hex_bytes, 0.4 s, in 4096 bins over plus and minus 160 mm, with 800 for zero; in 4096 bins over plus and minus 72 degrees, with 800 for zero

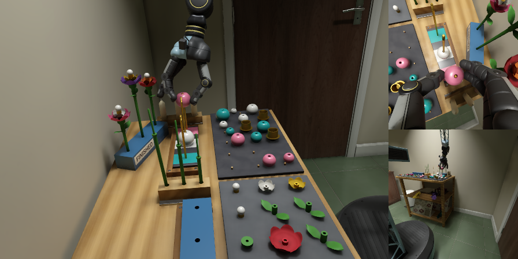R -60 311 834, -25 90 -36, -93 -12 36, 42, tips 0 -31 176, 30 22 176, 0 34 179, -30 94 176. Base. Camera 1252, -4 46 89, 100 10 0

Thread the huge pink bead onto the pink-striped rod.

68D790B1B800800800D298007E880780080F80380081D803800800800800800800
